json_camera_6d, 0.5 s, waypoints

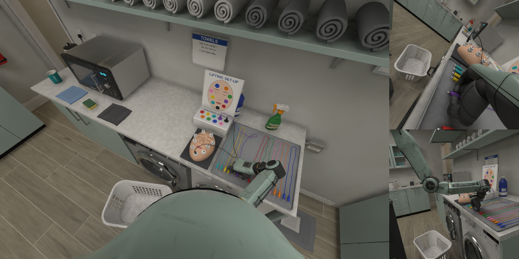R 249 267 941, -2 57 82, -82 -48 32, 0, tips 23 42 127, 25 70 129, 8 52 86, -14 48 75. Base. Camera 911, 0 -61 -80
{"arm": {"position": [0.249, 0.267, 0.941], "rotation": [-0.575, 0.667, -0.474, -0.818, -0.480, 0.318], "gripper": 0.000, "thumb": [0.023, 0.042, 0.127], "index": [0.025, 0.070, 0.129], "middle": [0.008, 0.052, 0.086], "ring": [-0.014, 0.048, 0.075]}, "base": [0.000, 0.000, 0.000]}

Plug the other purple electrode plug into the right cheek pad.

{"arm": {"position": [0.249, 0.254, 0.923], "rotation": [-0.575, 0.667, -0.474, -0.818, -0.480, 0.317], "gripper": 0.000, "thumb": [0.023, 0.047, 0.127], "index": [0.025, 0.065, 0.128], "middle": [0.008, 0.052, 0.079], "ring": [-0.014, 0.050, 0.069]}, "base": [0.000, 0.000, 0.000]}
